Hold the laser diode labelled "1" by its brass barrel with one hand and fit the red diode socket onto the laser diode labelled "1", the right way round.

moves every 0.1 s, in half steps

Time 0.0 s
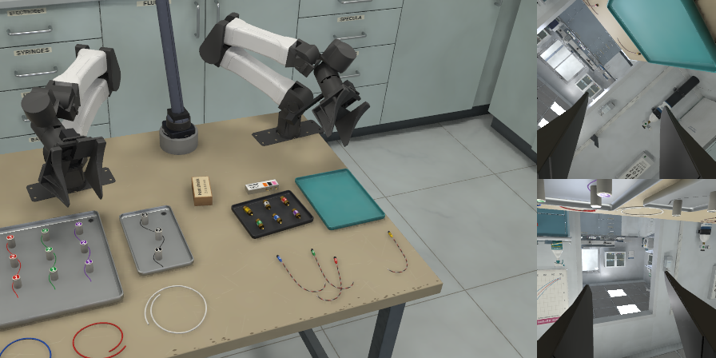C536 R420719518563528428569524569075 L558721592535535413572550549075

R500500500500500500460 L500500500500500500460
R506496501505500498460 L500488496504502502460
R517490502514498494460 L500468491507506504460
R529482501525498490474 L503446481513510505473
R539476498533498488500 L507432468518514505500
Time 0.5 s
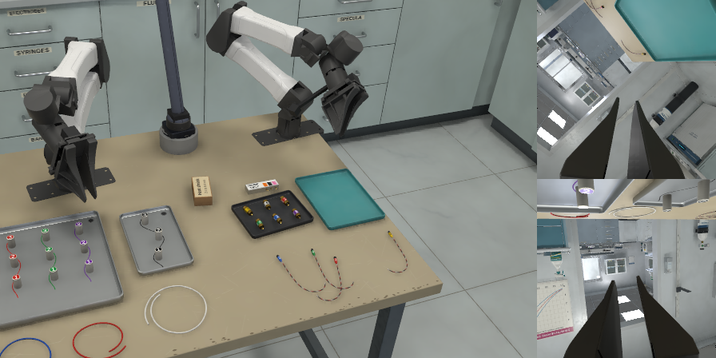C536 R424716518565533432569512572021 L559714589529541414573549548016

R549476496538498488500 L516432456522518505500
R558476496539498489500 L524440449526518507500
R568478494541498490500 L528450440529518506500
R578478493542500492500 L528462431527520505500
R589484496540502496500 L528478424528520503500
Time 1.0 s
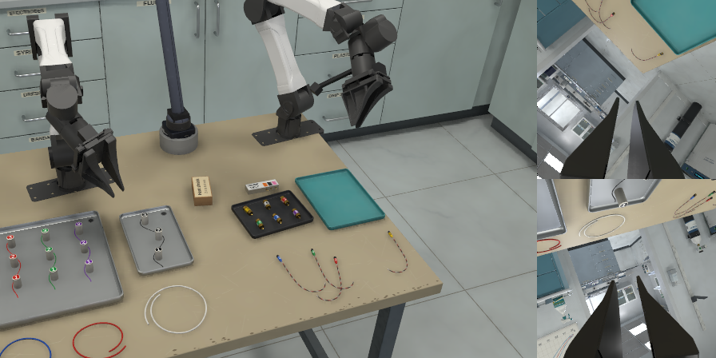C536 R441711517570549447568480571021 L565700574514558420579542545016

R605490502540502500500 L526488419529520501500
R614500506538502504500 L521496414527520500500
R622506513536504505500 L515506413525518499500
R621512523529504506500 L508518414526518498500
R619516532524506506500 L503528416526520498500
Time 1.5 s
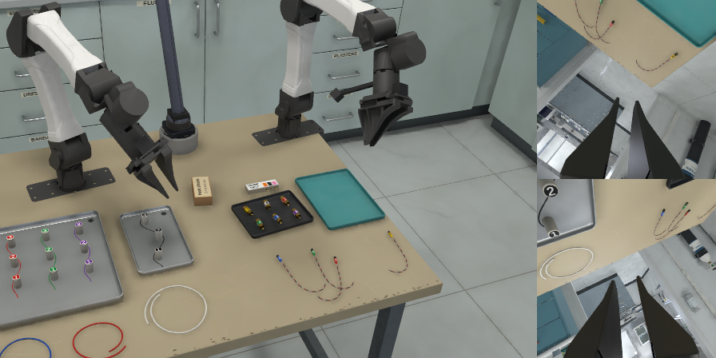C536 R469712520567564462570463560021 L569700553503574432586532539016

R617520540521506506500 L497536418524520497500
R616524546519506507500 L493540418522520496500
R610526552514504507500 L485546420522520496500
R603528557512504506500 L480554425521518495500
R599532566511504505500 L476560429521518495500
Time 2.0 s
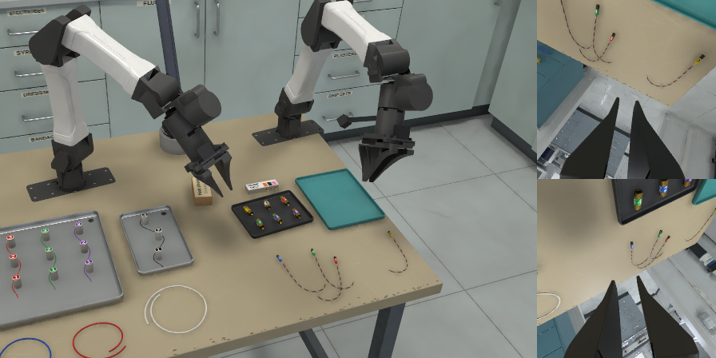C536 R496718532561572468575459551021 L566711533496584446593523529016

R591538572508506506500 L473564434521518495500
R584542577506506505500 L468566439519520494500
R580544581504504505500 L463570445519520494500
R571544586504504505500 L459572452519518494500
R566542590504504502500 L459572457520518492500
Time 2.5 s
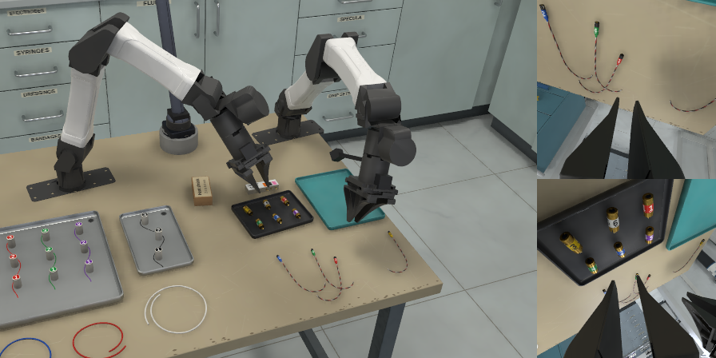C536 R515728551557576470579459546021 L558727518493591460598514517016

R553536581502504501500 L465562467517516493500
R535526558 L475546478512512495500
R520516535 L485528490
L495514497
hold
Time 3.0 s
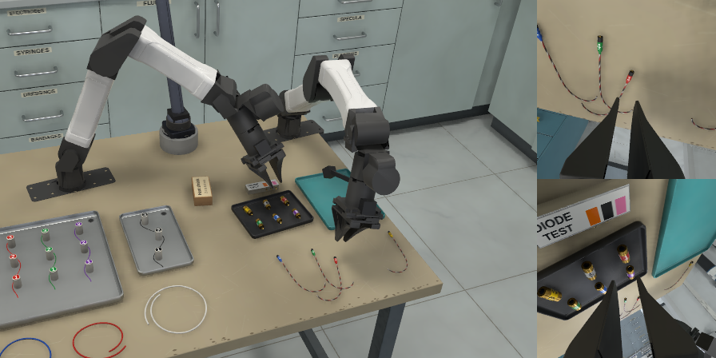C536 R521733562557577469579459545021 L554734514493594466599511511016

hold
R515510497500500500500 L499522493502508496500
R525520495500498500500 L498538486501512494500
R528526498 L497548485499514493500
R521528498501498498500 L492544489499512493500
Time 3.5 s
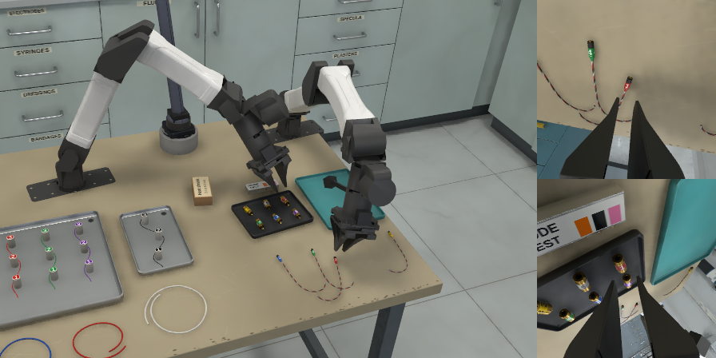C536 R525737562557577470579459546021 L553740512494594466600508504016

R514532498 L495544493499510493500
R505538498500500500500 L498540495500508496500
R499536497 L502534496
R498530495 L501526498
hold
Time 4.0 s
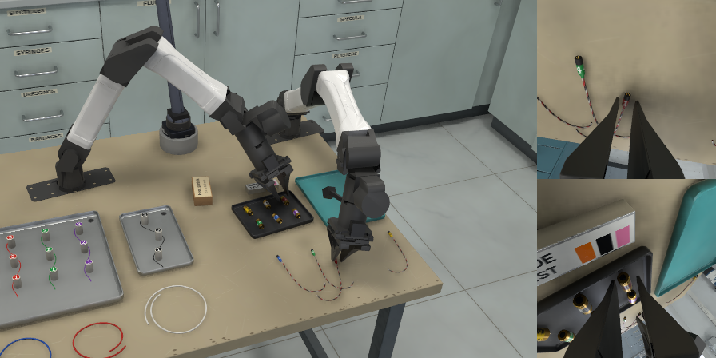C536 R527742562558576470579458546021 L552746511495594466600505500016

hold
hold
R496516498501500503478 L501522498501502498484
hold
hold
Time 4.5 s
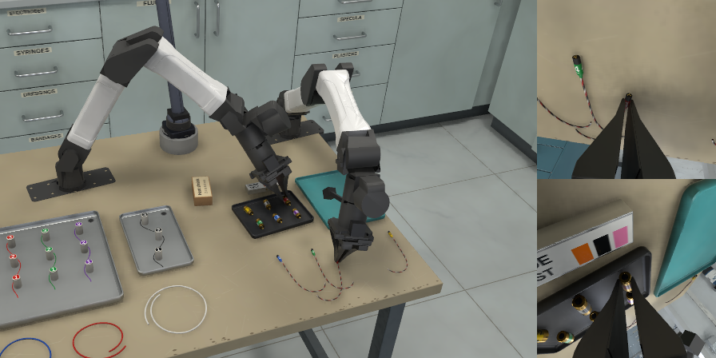C536 R527742562558576470578458546010 L553746511495594465600505499005

L497520501502500501500
hold
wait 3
R496502498 L498498495487500498500
R496488500 L500474487472500497500
R496468500 L498444486462502494500
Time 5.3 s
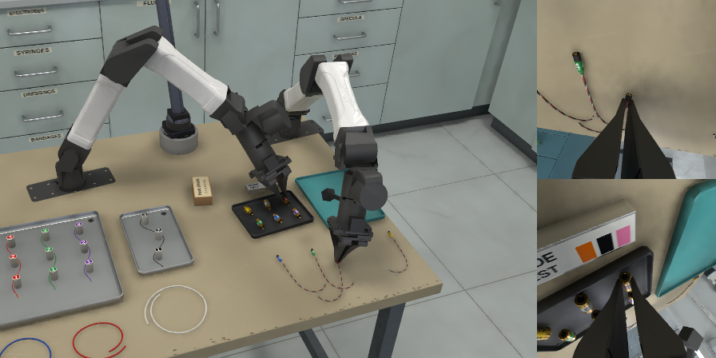C536 R526742562556577471579460546010 L553744510496589455600504499005

R497444496 L496416482458502494500
R505418496 L497394483459500497500
R505408498 L489390486464502500500
R488418496501508498500 L471418487477504506500
R459438492503516504500 L451456491492506516500
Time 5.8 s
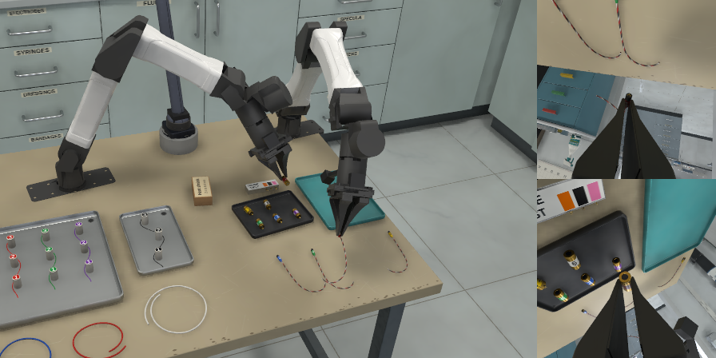C536 R524726561555578469581460543010 L550723506495574433600503497005

R428454483503528508500 L418486489500510527500
R408462482502536510500 L389492488501514532500
R392468469501542512500 L377494491504516536500
R384472468499542511500 L378498496506516537500
R378478467497540510500 L384502503508516538500
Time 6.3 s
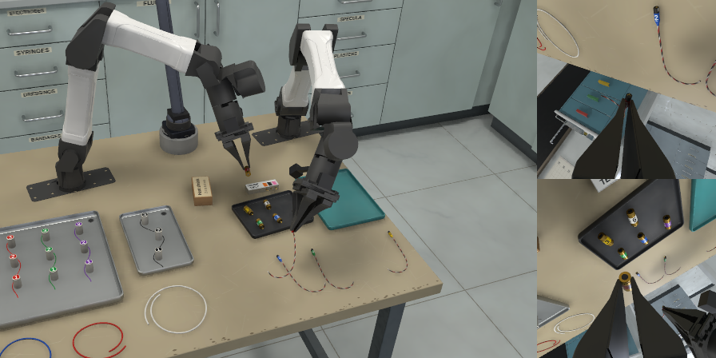C536 R500718555536582456593468515010 L523721505467571438594531486005

R375482463495540509500 L383504510510516537500
R379490456494540508500 L384504517513516536500
R386494451492538507500 L381500522516516535500
R416498457493526505500 L387496528516516535500
R448496466495516502500 L391496534517518533500
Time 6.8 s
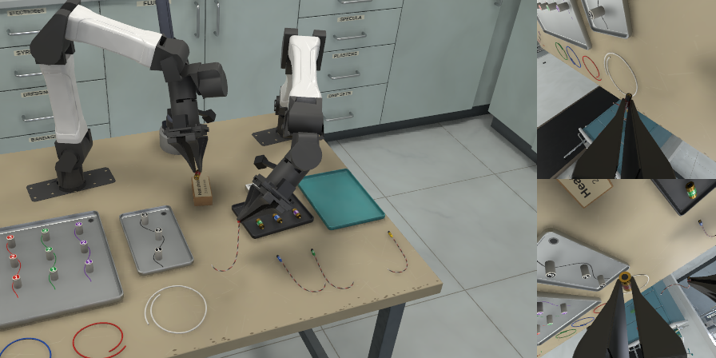C536 R475717546517581444596474490010 L495721510439563452578560480005

R476498481 L396496541519518532500
R488498492 L397496548522518532500
L404498556523518530500
L414500564522518527500
R497498496 L439502558520514519500
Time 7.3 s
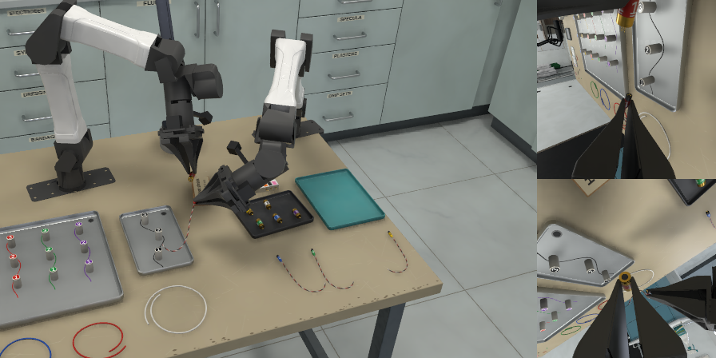C536 R473716544516581444596474489010 L472720523419552473557580482005

L465498547512508511500
L484490528504504506500
hold
hold
hold
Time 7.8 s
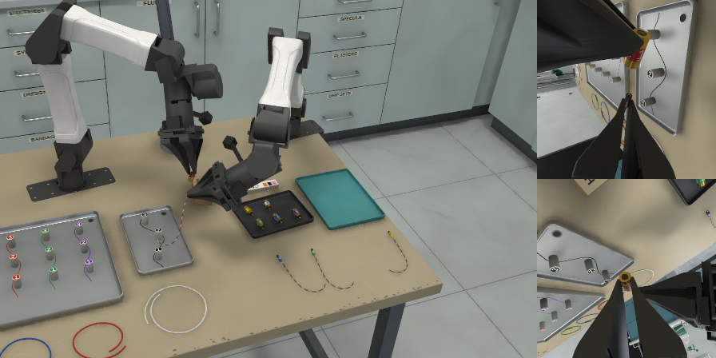C536 R473716544516581444596474489010 L469720527417551477555582484005

hold
hold
hold
hold
hold
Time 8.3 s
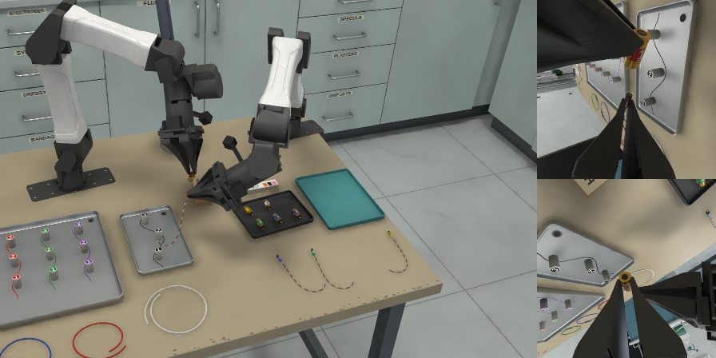C536 R473717544516581444596474489010 L469720527417551477555582484005

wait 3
L497488510496502503500
L498486517495502504500
L499488520496502507500
L496490521496502507500
L495492522495502506500
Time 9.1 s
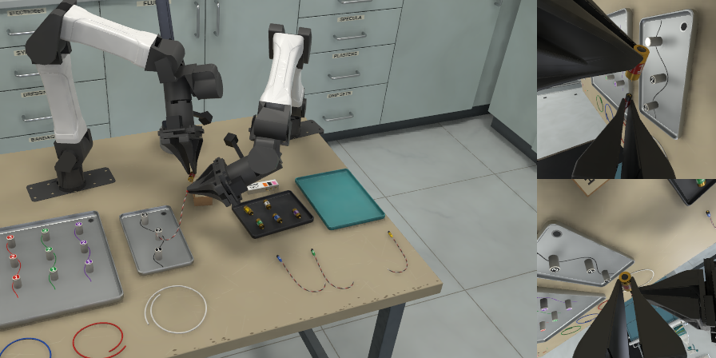C536 R473717544516581444596474489010 L469719531415548477552584482005

L500490518
L500490513497502505500
L500490509
hold
hold
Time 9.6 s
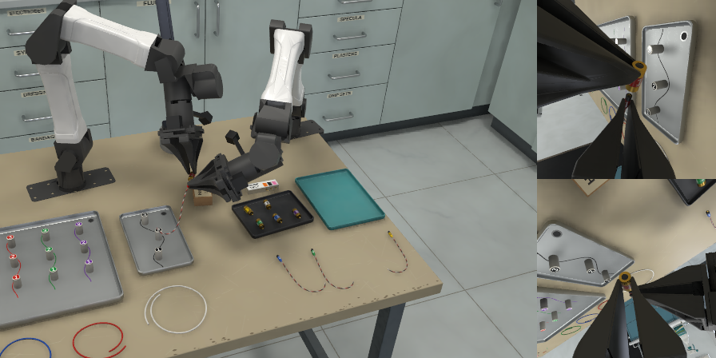C536 R473717544516581444596474489010 L469718533414545477549585481005

hold
hold
R499496497499502497500 L498494504
hold
L500494504
R499498497500502500500
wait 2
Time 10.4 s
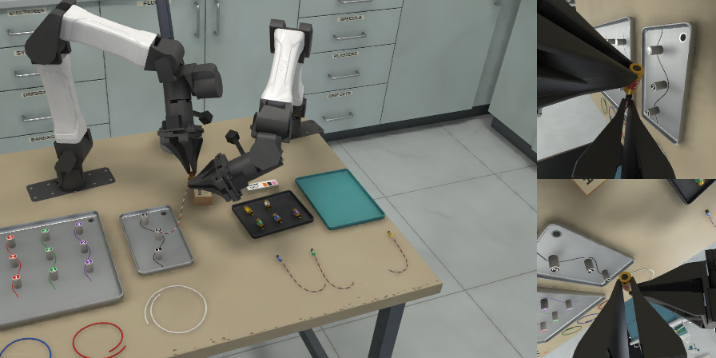C536 R473716544516581444596473488010 L469718534414545477549585481005

hold
L499492502499502502500
hold
R499498497498502499500
L496492503499502502500
R498498495
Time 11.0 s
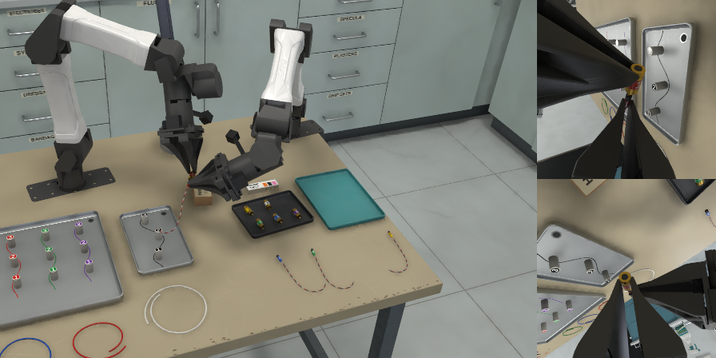C536 R473716544516581444595472488010 L469718534414545477549585480005

hold
R499498497498502499500
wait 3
R497498496499500502500
R498498495 L497492501
R498498495497500501500
R499498497497500501500
hold
R498498495
hold
hold
R498498495 L498494504
L499496506
R497498492497502501500 L495498509504502502500
R498498490 L496498512
hold
R498498490495502502500
hold
hold
R497494480493504501500 L496498521510504503500
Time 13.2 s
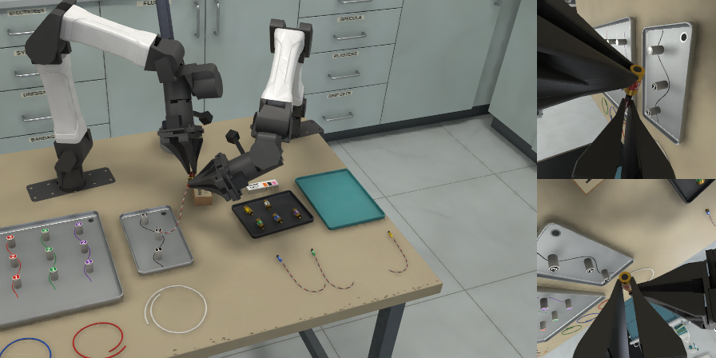C536 R473716544516581443596473488010 L469718534414545477549585480005

R492492471487506503500 L494500533513506505500
R490488463483508503500 L494502542518508505500
R487486455479512502500 L493506553524510506500
R485482445474514502500 L490508563529512506500
R483478437470516505500 L489508573532512507500
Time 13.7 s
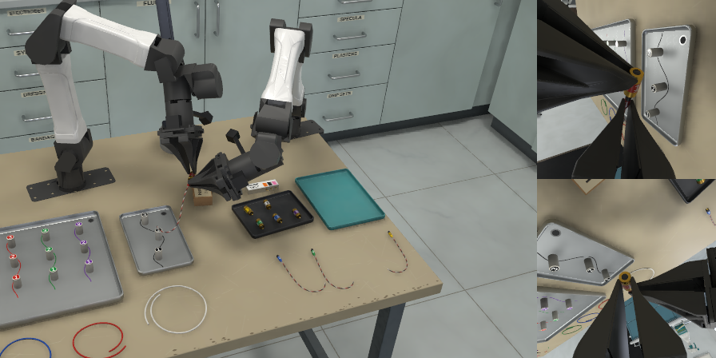C536 R473716543515581443596473488010 L469718535413545478549585482005

R478476428466516505500 L488510584538514508500
R476472420461518505500 L487514592543516508500
R473470412457522505500 L486512598547518508500
R468466405453524505500 L485512609553520511500
R469466403
R469466403452524507500 L485512609
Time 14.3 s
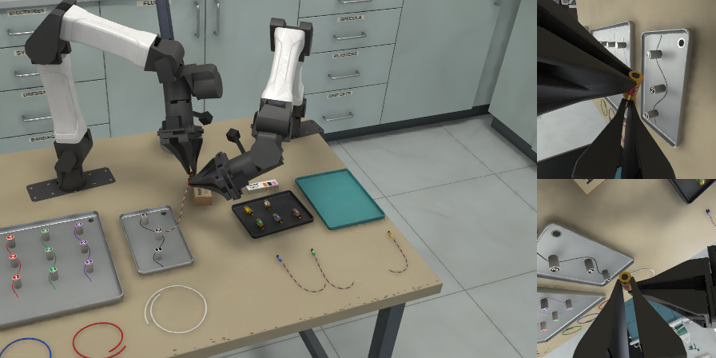C536 R473716543515580443596473488010 L469718536413544479548586482005

hold
L486512607554520509500
L484510606
hold
R467464402453524508500 L485508605551520510500
R472470414459520506500 L487508588543516508500
R477476430466516505500 L489506571535514507500
R484482444474514502500 L493504553526510507500
R489486461481510502500 L495500536516508504500
R492490476490506502500 L499498520508504502500
R496494491497502501500 L500494504500502500500
R500498500500500500500 L500490496496500500500
R503500508504498500500 L499488488491498500500
L499488488
hold
R501498498500500500500 L496490494493500501500
R500496496498502499500 L496490500497502501500
L500492500
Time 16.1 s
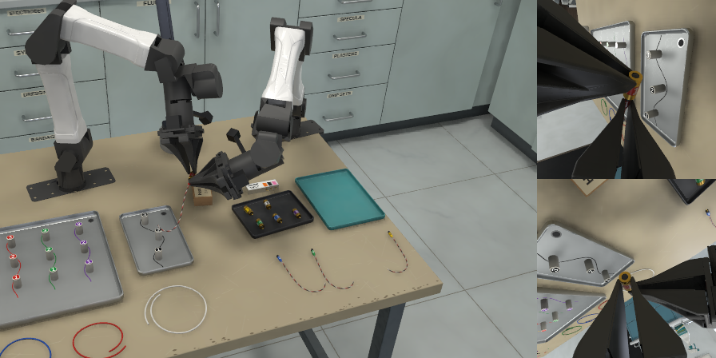C536 R473716544516581443595473488010 L469718536413545478549585481005

R501498498499500502500
hold
hold
L500494500497500501519
hold
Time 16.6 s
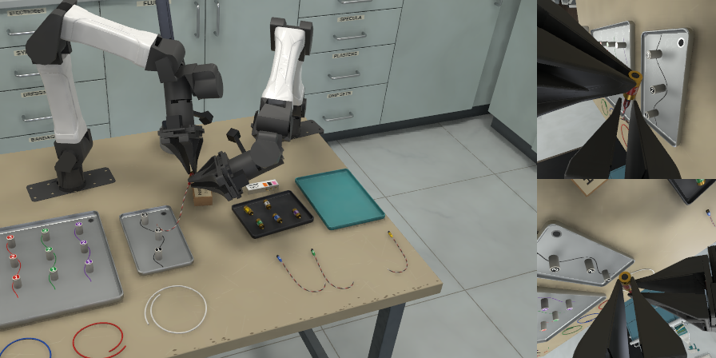C536 R473716544515581444596473488010 L470718535413545477549585481022

L496494503
hold
L502494501
L505492503
L510488507
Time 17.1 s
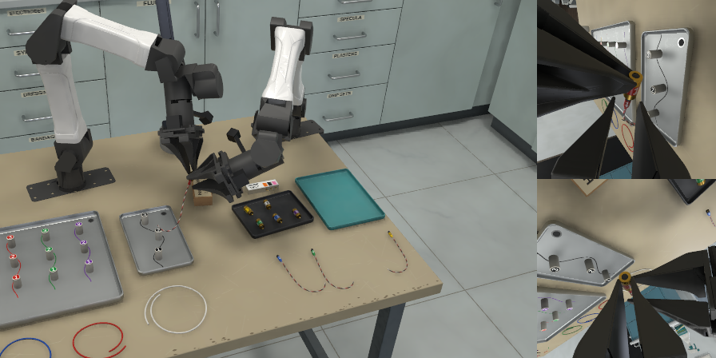C536 R473716544515581444596473488010 L470718536413544477549585480024

L528480512
L546474512
L555472503500496500500
R504498497 L558474487497494501500
R526496502500494500500 L571470467493488501500
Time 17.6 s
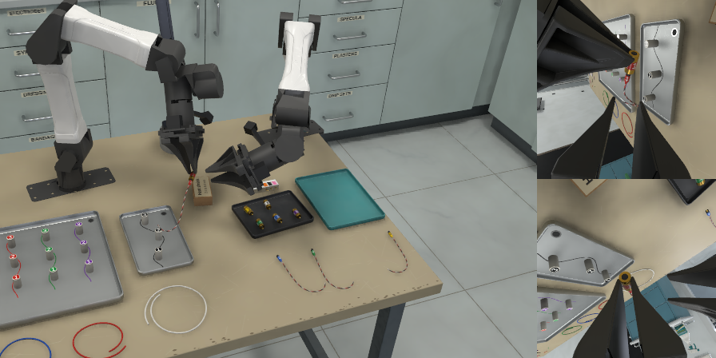C536 R474716544516581444596474489010 L482713535414544474549585481024

R551494506499488502500 L587466453490484502500
R581496512499482502500 L598470445491480500500
R600502520499476502500 L600478445491478500500
R606510525500474500500 L598484449493478501500
R606520530499472502500 L599484452493478501500
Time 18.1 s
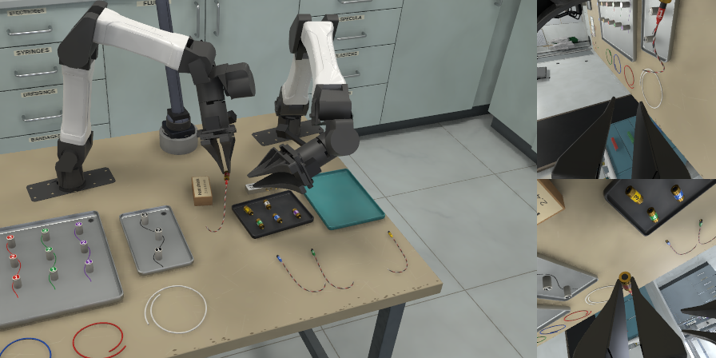C536 R495717548524581447597475505010 L506707522421541455553583484024

R602530534499472502500 L603484456492478498500
R599540535501474503500 L605484462492478498500
R592550536501476503500 L606484464492478498500
R587562536499476502500 L600486468492480498500
R577574535497478501500 L580490476494484499500
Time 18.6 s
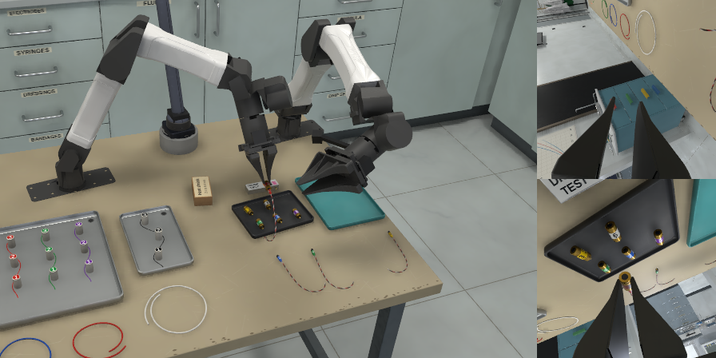C536 R517729556533581452594478526010 L530703513431539439557581487024

R564580533500482500500 L555494485497490501500
R542568524500488500500 L530498493499494502500
R520550513
R508536511500496500500
R503532513501496503500
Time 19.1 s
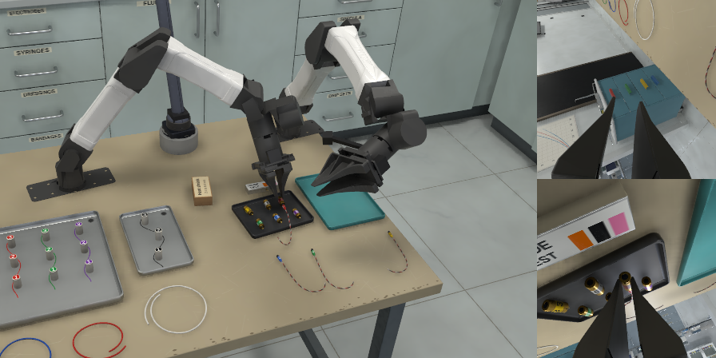C536 R524742560536581454592478532010 L536702512434538436558581489024

R499526511
hold
L503502499
hold
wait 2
R497512505501498503510
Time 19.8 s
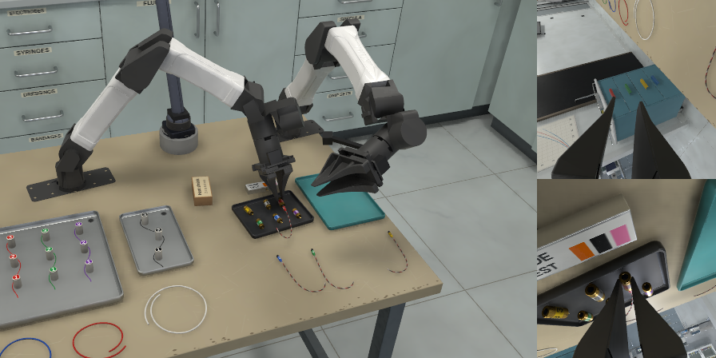C536 R524743561536581454592478532010 L536702512434538436558581489024

R497508505501498503509
R497506505
R495498506
R491478513
R488454519
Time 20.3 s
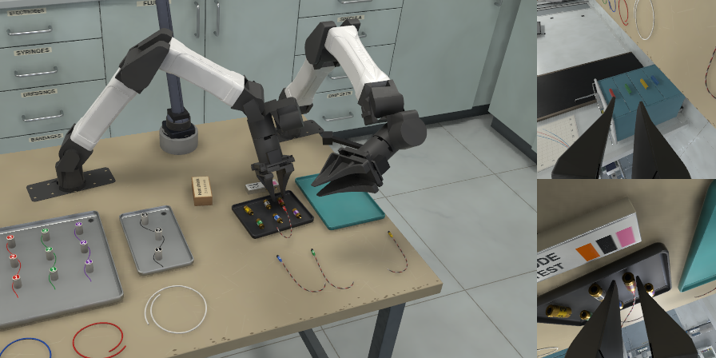C536 R523742561535582454592479533020 L536702512434538436558581489024

R488422523
R488402523
R488402523
R487418520499500497500
R489450512
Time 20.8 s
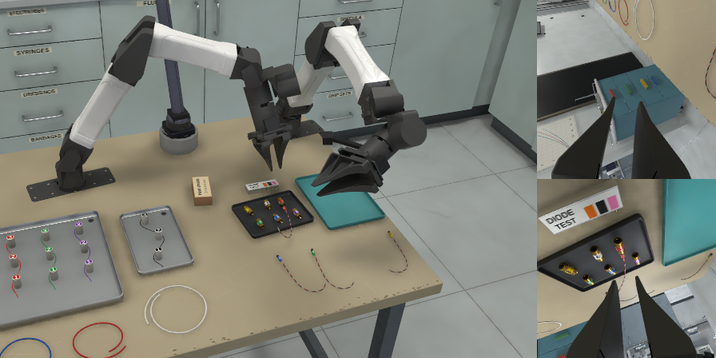C536 R520723567535582455592479533019 L536702512434538436558581489024

hold
R497490501
hold
hold
hold
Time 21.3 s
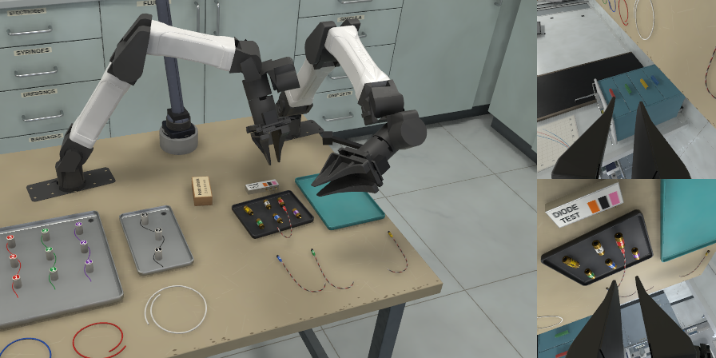C536 R519721567535582455592480534019 L536702512434538436558581489024

hold
hold
hold
hold
hold
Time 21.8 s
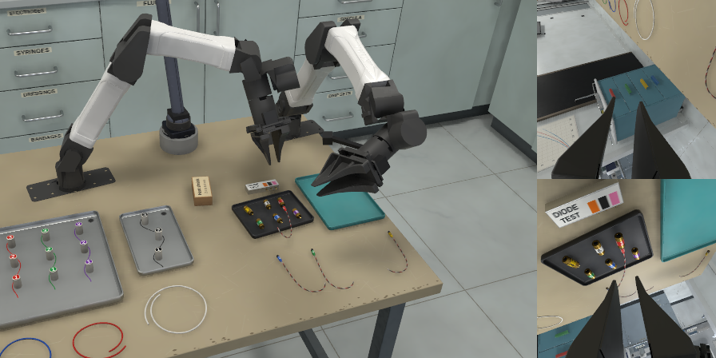C536 R519721567535582455592480534019 L536702512434538436558581489024

done
